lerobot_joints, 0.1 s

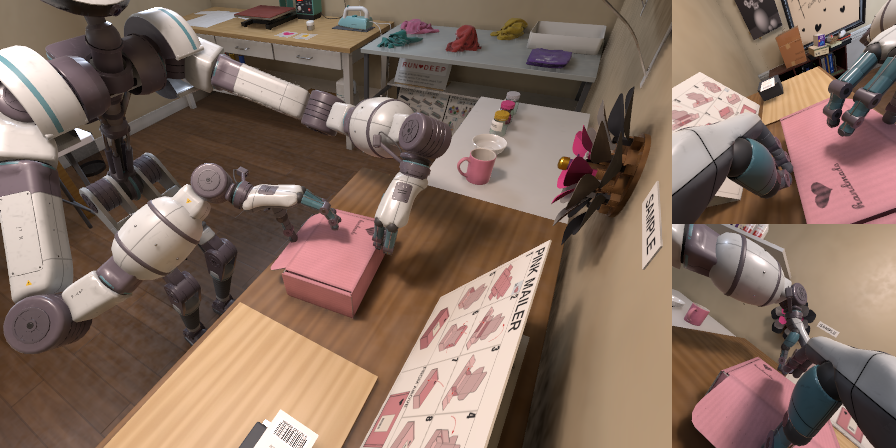R joints 63 35 -52 129 2 -68 51, 683 9 109, 51 18 -84, 79 28 54, 114, tips 22 -12 152, 30 122 155, 6 122 155. L joints 92 22 -47 66 85 -86 -42, 851 54 102, -13 -2 -99, -20 98 1, 0, tips 21 -50 153, 30 -65 154, 6 -63 154. Torso joints 435. Base. Camera 1099 -491 698, -42 61 -67, 85 53 -6
{"right_j1.pos": 63.5, "right_j2.pos": 35.1, "right_j3.pos": -52.5, "right_j4.pos": 129.3, "right_j5.pos": 1.5, "right_j6.pos": -67.9, "right_j7.pos": 51.3, "right_grip.pos": 96, "right_thumb_x.pos": 22.0, "right_thumb_y.pos": -12.1, "right_thumb_z.pos": 152.0, "right_index_x.pos": 30.1, "right_index_y.pos": 121.7, "right_index_z.pos": 154.8, "right_middle_x.pos": 5.8, "right_middle_y.pos": 122.3, "right_middle_z.pos": 154.5, "left_j1.pos": 91.9, "left_j2.pos": 21.7, "left_j3.pos": -47.4, "left_j4.pos": 66.2, "left_j5.pos": 85.0, "left_j6.pos": -86.0, "left_j7.pos": -42.3, "left_grip.pos": 0, "left_thumb_x.pos": 20.6, "left_thumb_y.pos": -50.4, "left_thumb_z.pos": 152.6, "left_index_x.pos": 29.9, "left_index_y.pos": -65.2, "left_index_z.pos": 154.5, "left_middle_x.pos": 5.7, "left_middle_y.pos": -63.4, "left_middle_z.pos": 153.9, "t1.pos": 434.7, "forward.pos": 0.0, "left.pos": 0.0, "turn_left.pos": 0.0}

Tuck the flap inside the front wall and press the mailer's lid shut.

{"right_j1.pos": 62.8, "right_j2.pos": 35.0, "right_j3.pos": -52.6, "right_j4.pos": 128.1, "right_j5.pos": 0.4, "right_j6.pos": -65.9, "right_j7.pos": 51.6, "right_grip.pos": 100, "right_thumb_x.pos": 21.9, "right_thumb_y.pos": -20.0, "right_thumb_z.pos": 149.8, "right_index_x.pos": 30.1, "right_index_y.pos": 124.9, "right_index_z.pos": 154.8, "right_middle_x.pos": 5.8, "right_middle_y.pos": 124.9, "right_middle_z.pos": 154.4, "left_j1.pos": 91.9, "left_j2.pos": 21.7, "left_j3.pos": -47.4, "left_j4.pos": 66.2, "left_j5.pos": 85.0, "left_j6.pos": -86.0, "left_j7.pos": -42.3, "left_grip.pos": 0, "left_thumb_x.pos": 20.9, "left_thumb_y.pos": -52.7, "left_thumb_z.pos": 152.0, "left_index_x.pos": 29.6, "left_index_y.pos": -62.3, "left_index_z.pos": 153.9, "left_middle_x.pos": 5.8, "left_middle_y.pos": -62.8, "left_middle_z.pos": 154.3, "t1.pos": 434.4, "forward.pos": 0.0, "left.pos": 0.0, "turn_left.pos": 0.0}
